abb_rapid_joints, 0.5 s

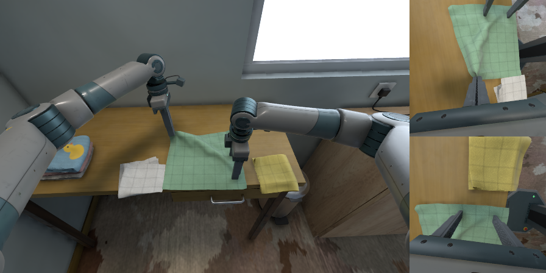R joints 67 34 -85 109 68 -88 -12, 541 -134 853, 1 0 -100, -100 5 -1, 91. L joints 71 19 -72 68 84 -97 -42, 668 100 909, -24 -14 -96, -97 -1 24, 2. Torso joints 766. Base. Head -3 49. Camera 135 -4 1488, 66 -3 -75, -5 -100 0
T_ROB_R: MoveAbsJ [66.7,33.6,-85.1,108.7,68.5,-88.3,-12.4], vmax, fine, tool0;
T_ROB_R: g_MoveTo 90.6;
T_ROB_L: MoveAbsJ [70.5,19.4,-71.7,67.7,84.3,-97.0,-42.5], vmax, fine, tool0;
T_ROB_L: g_MoveTo 2.1;
Set_torso [766.0];
Set_base [0.0,0.0,0.0];
Set_head [-2.9,48.7];

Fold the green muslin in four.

T_ROB_R: MoveAbsJ [68.3,33.5,-84.1,109.5,70.3,-90.3,-10.9], vmax, fine, tool0;
T_ROB_R: g_MoveTo 76.6;
T_ROB_L: MoveAbsJ [70.5,19.3,-71.7,67.6,84.3,-97.0,-42.4], vmax, fine, tool0;
T_ROB_L: g_MoveTo 0.0;
